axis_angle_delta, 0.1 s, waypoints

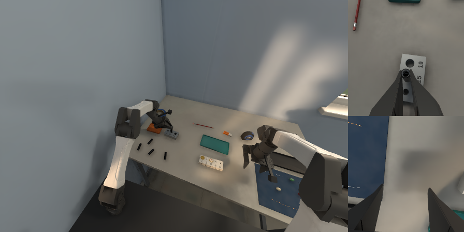R 400 -302 81, 3 -1 -100, 1 100 -1, 75. L 556 203 82, 5 -59 -80, -100 -8 -1, 14. Camera 33 24 712, 70 21 -69, 29 -96 0

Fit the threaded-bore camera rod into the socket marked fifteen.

right position: 0.0 0.0 0.0
left position: -0.2 -0.1 -0.9; rotation: -0.08 1.00 0.00 0.5; gripper: 0.4
